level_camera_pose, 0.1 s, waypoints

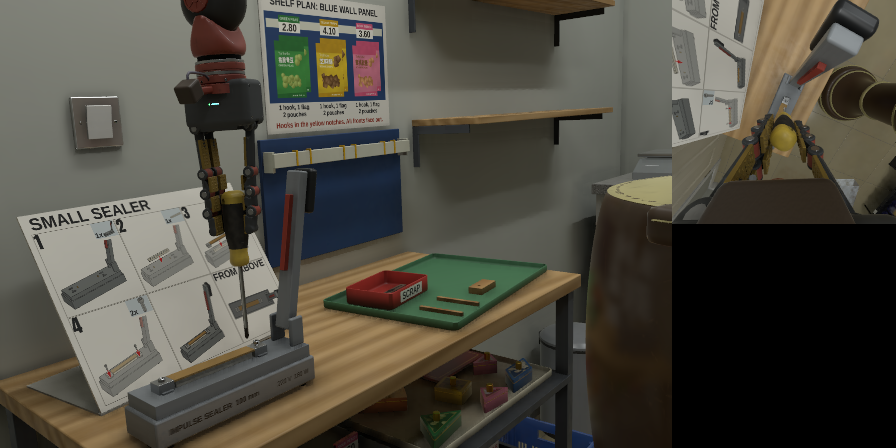R -142 126 829, 2 100 0, 95 -2 -30, 32. Camera 380, -1 17 99, 100 5 0
R464532457502600500595498470032

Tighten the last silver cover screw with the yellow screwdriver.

R464531457501600500594499535022
